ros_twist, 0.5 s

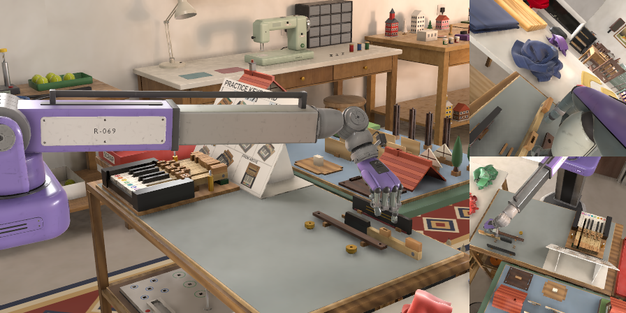R 847 -249 86, 0 0 -100, 10 -99 0, 19, tips 15 21 122, 15 74 123, 6 36 86, -9 31 78, -18 32 70. Base. Camera -86 -1384 714, 41 86 -31, 90 -44 -4

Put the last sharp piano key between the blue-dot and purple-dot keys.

twist: {linear: {x: 0.000, y: 0.001, z: -0.028}, angular: {x: 0.00, y: 0.00, z: 0.00}}
gripper: {position: 0.019}
thumb: {thumb_x: 0.000, thumb_y: 0.000, thumb_z: 0.000}
index: {index_x: 0.000, index_y: 0.000, index_z: 0.000}
middle: {middle_x: 0.000, middle_y: 0.000, middle_z: 0.000}
ring: {ring_x: 0.000, ring_y: 0.000, ring_z: 0.000}
little: {little_x: 0.000, little_y: 0.000, little_z: 0.000}
cmd_vel: {linear: {x: 0.000, y: 0.000}, angular: {z: 0.000}}
